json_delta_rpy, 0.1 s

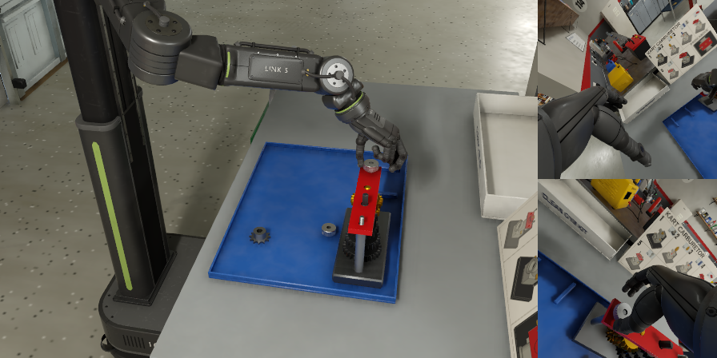R 613 -331 151, -1 0 -100, 100 -4 -1, 44, tips 7 7 104, 20 64 105, 5 65 106, -8 34 56, -18 33 51. L 499 -104 486, 0 0 -100, -100 0 0, 81, tips 13 10 103, 18 -89 104, 3 -90 105, -11 -90 102, -24 -88 86. Base. Camera 645 -1301 797, -20 79 -58, 97 22 -4

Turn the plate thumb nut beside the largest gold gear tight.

{"right": {"position": {"x": -11.0, "y": 1.8, "z": -0.5}, "grip": 0.45, "thumb": {"thumb_x": 1.2, "thumb_y": 1.0, "thumb_z": -0.3}}, "left": {"position": {"x": 0.7, "y": 1.3, "z": -0.2}}, "base": {"forward": 0.1, "left": 0.1, "turn_left": 0.1}}
